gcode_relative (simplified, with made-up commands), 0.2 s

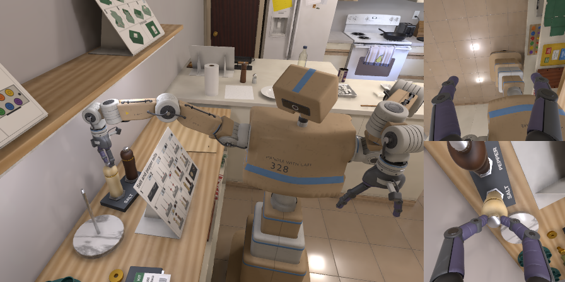R 208 -773 217, 0 0 -100, 52 85 0, 18, tips 0 -18 145, 0 16 146. L 378 157 342, 0 0 -100, 0 -100 0, 126, tips 0 75 146, 0 -74 147. Base. Camera 948 -182 902, -81 -16 -56, -20 98 1

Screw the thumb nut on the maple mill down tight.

T1 G91 G1 X-0.2 Y0.3 Z0.0 A0.0 B0.0 C-22.5 S3.2
